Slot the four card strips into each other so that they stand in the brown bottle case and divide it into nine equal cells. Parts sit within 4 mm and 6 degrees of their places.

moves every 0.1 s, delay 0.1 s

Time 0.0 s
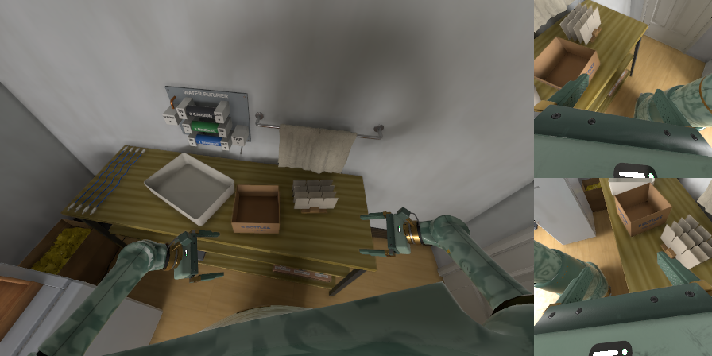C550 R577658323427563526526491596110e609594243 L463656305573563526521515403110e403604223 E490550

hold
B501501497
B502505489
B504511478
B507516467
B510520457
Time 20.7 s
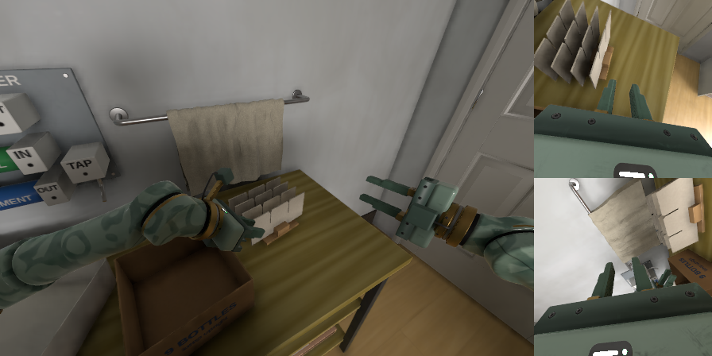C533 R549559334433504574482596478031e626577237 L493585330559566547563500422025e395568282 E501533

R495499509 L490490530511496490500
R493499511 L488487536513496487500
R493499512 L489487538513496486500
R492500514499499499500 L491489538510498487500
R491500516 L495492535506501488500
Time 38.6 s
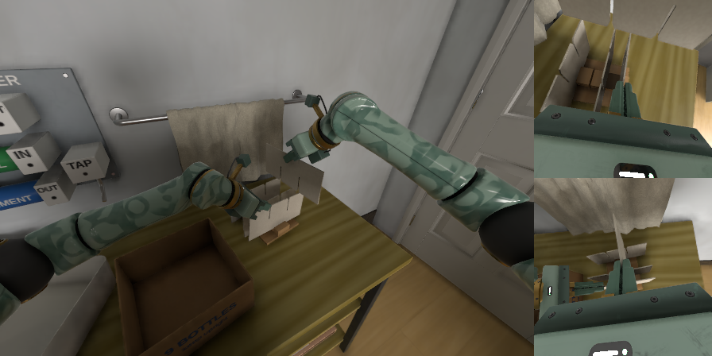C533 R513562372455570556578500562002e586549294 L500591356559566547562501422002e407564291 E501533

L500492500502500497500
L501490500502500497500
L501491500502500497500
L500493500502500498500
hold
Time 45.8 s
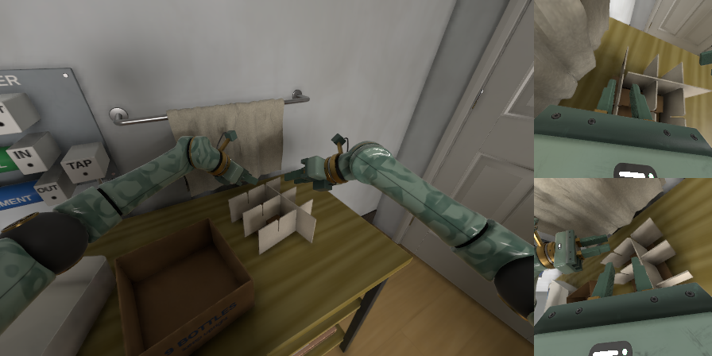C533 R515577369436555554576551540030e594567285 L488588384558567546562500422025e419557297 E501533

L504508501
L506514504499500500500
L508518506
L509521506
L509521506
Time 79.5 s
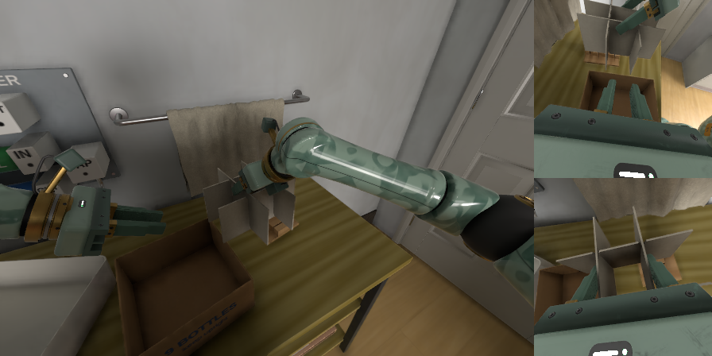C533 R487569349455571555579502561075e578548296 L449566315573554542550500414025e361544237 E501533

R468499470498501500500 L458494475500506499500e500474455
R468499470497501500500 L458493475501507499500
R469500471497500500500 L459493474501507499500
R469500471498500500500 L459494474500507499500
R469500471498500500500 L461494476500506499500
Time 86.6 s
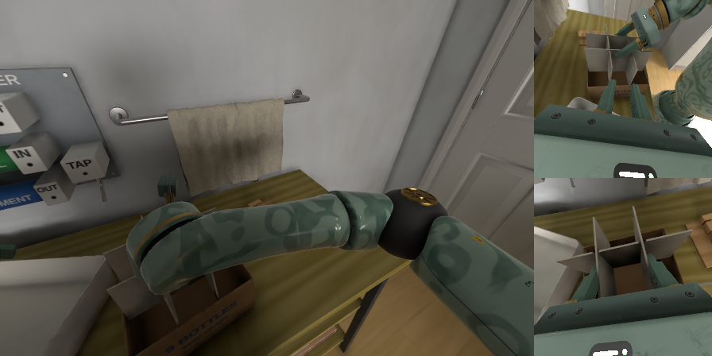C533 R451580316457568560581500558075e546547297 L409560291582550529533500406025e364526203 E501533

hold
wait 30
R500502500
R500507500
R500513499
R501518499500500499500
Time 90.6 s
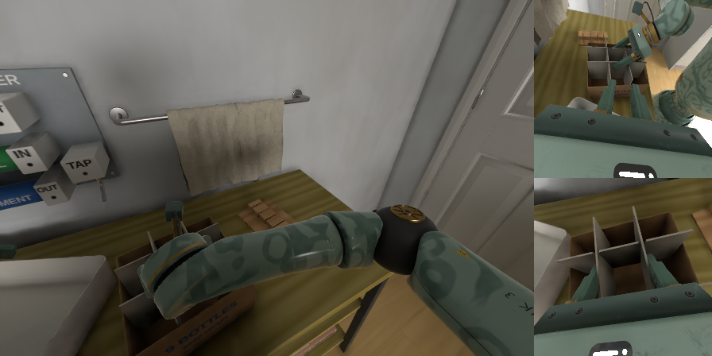C533 R451593316458568560581499558075e546555296 L409560291582550529533500406025e364526203 E501533

R501518499
R500514500
R500509500
R500507499
R501507499
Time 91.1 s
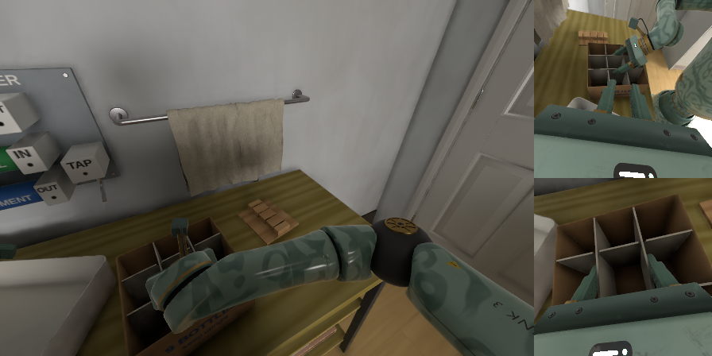C533 R451601316457568560581499559075e546559296 L409560291582550529533500406025e364526203 E501533

R501505500
hold
hold
R500504500
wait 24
R500500500500500500500
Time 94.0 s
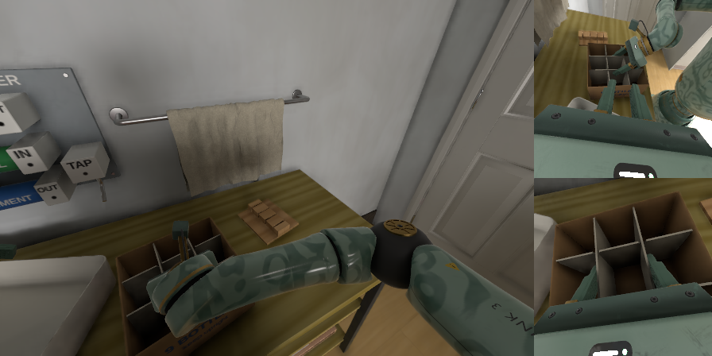C533 R451601316457568560581499559075e546560295 L409560291582550529533500406025e364526203 E501533

hold
hold
hold
hold
R500500500500500500518
hold
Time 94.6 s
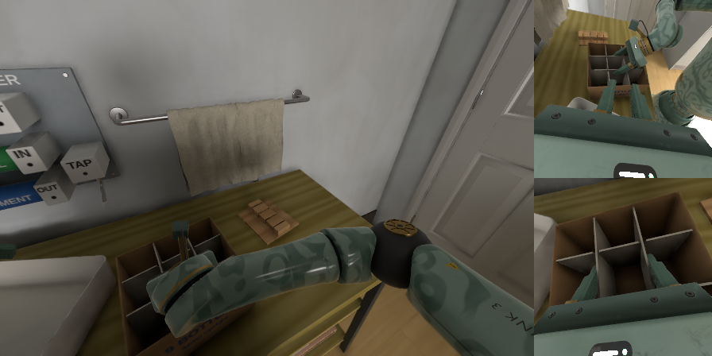C533 R451601316457568560581499559075e546560295 L409560291582550529533500406025e364526203 E501533

hold
hold
R500498499
R501494499
R501486500499500499500
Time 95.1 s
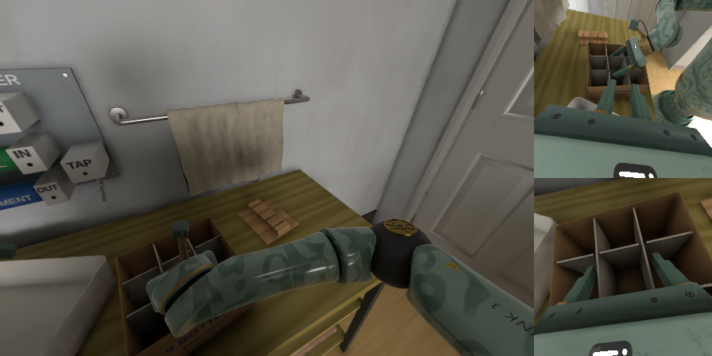C533 R451601316457568560581499559093e546560295 L409560291582550529533500406025e364526203 E501533

R501476500
R502471497
R505472493
R508475488
R512477483
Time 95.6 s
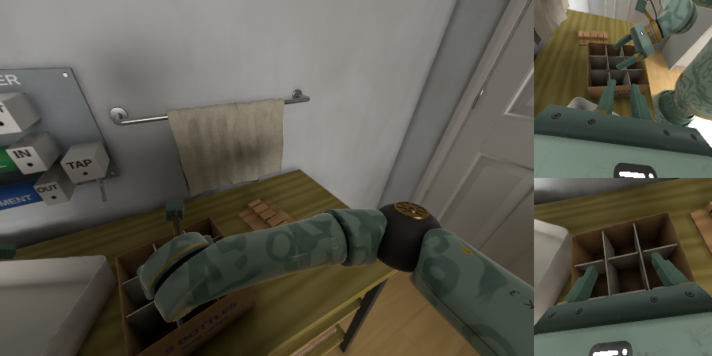C533 R453589314458569559581499559093e547553297 L409560291582550529533500406025e364526203 E501533

R514479481
R515480481
R512483483
R508489489
R505494494
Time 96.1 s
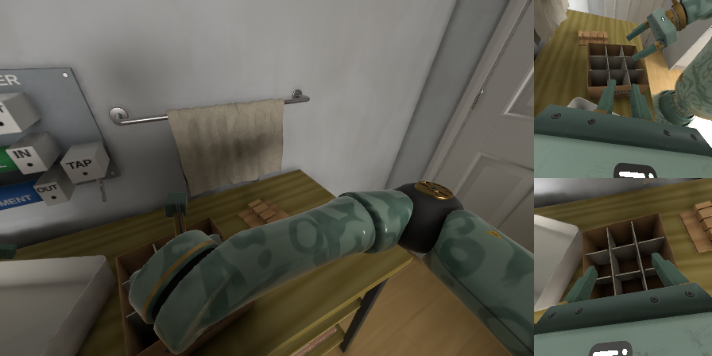C533 R459578305458568559581499559093e550545298 L409560291582550529533500406025e364526203 E501533

hold
hold
R500500499
hold
hold
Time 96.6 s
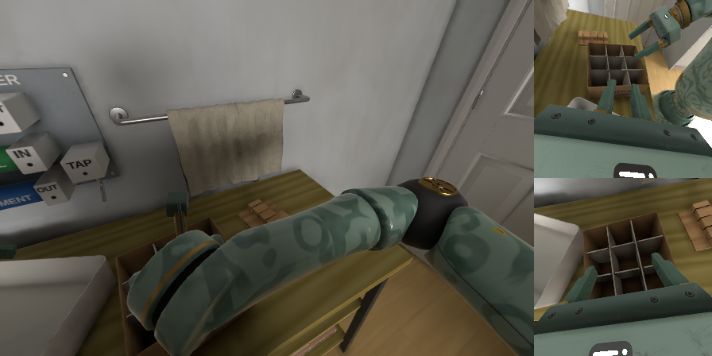C533 R460577304458569559581499558093e551543298 L409560291582550529533500406025e364526203 E501533

hold
hold
hold
hold
hold
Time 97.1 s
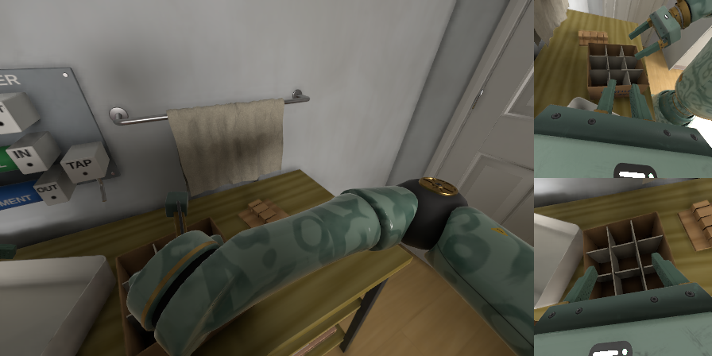C533 R460578304458569559581499558093e551543298 L409560291582550529533500406025e364526203 E501533

done
